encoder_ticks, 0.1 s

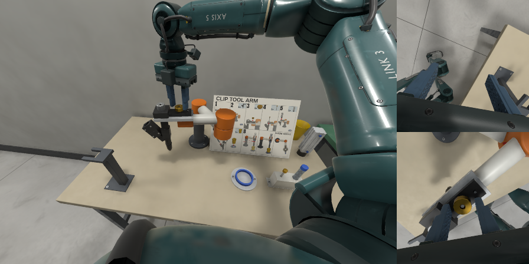R joints 126 24 -115 83 -56 87 100, 492 -118 353, -1 0 -100, -75 -66 0, 39. L joints 139 82 -123 118 103 -100 106, 350 380 295, 0 -1 -100, 94 -33 0, 78. Torso joints 350. Base. Head -22 41. Camera 108 -32 567, 70 -28 -65, -37 -93 0
3482,2324,737,2996,1407,3033,3181,39,3631,2983,645,3388,3218,905,3250,78,350,0,0,2048,1798,2512

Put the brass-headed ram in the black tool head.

3517,2361,748,3026,1420,3059,3189,39,3631,2982,646,3390,3218,904,3252,78,350,0,0,2048,1798,2512
